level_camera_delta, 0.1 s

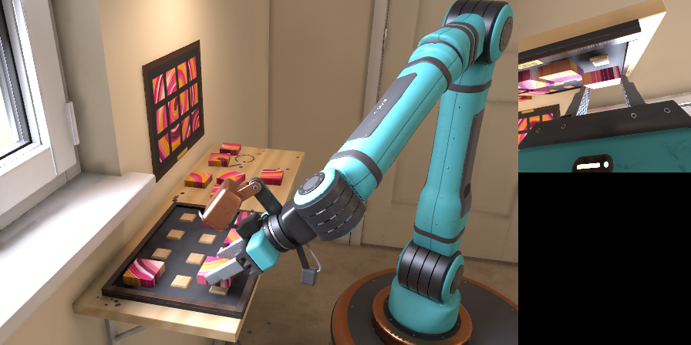R -65 475 642, -76 63 18, -23 0 -97, 54. Camera 1372, 0 42 91, 100 0 0

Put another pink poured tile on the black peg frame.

R501505500500500500490
